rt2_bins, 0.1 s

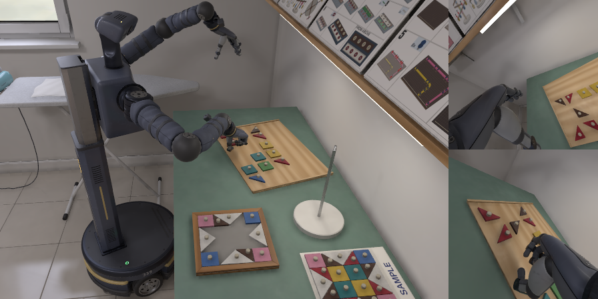R 460 -312 864, 4 1 -100, 94 33 4, 13, tips 18 27 107, 18 67 108, 7 44 74, -10 40 66, -21 39 59. L 538 -91 1218, 0 0 -100, -100 0 0, 96, tips 15 12 123, 21 -106 124, 4 -106 125, -13 -107 122, -28 -104 102. Base. Camera -251 -1422 1740, 42 72 -56, 87 -49 2

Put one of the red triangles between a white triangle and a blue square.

0 136 143 128 128 128 141 220 128 128 128 128 128 128 128 128 128 128 128 128 128 128 128 128 128 128 128 128 128 0 128 128 128 128 128 128 128 128 128 128 128 128 128 128 128 128 128 128
